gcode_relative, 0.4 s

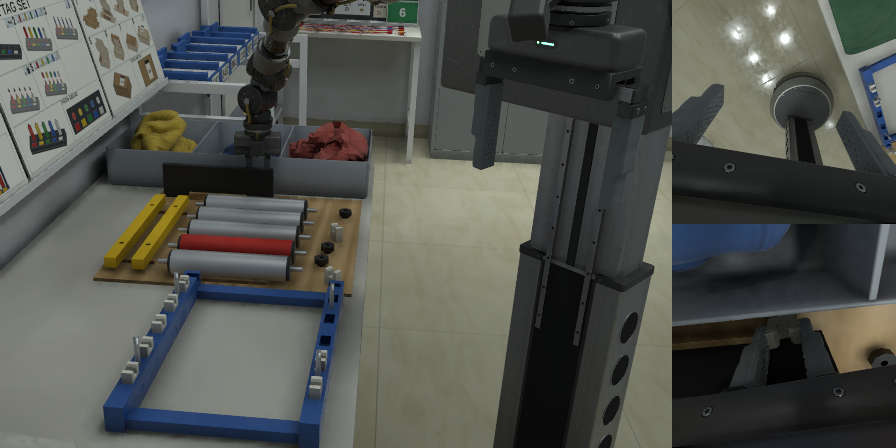R 23 -803 51, 0 0 -100, -76 65 0, 29. L 564 287 491, 0 0 -100, 0 -100 0, 110. Base. Camera 1097 598 691, -64 -66 -39, -73 68 3

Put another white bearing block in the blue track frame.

T1 G91 G1 X1.1 Y0.9 Z83.9 A0.0 B0.0 C0.0 S0.0
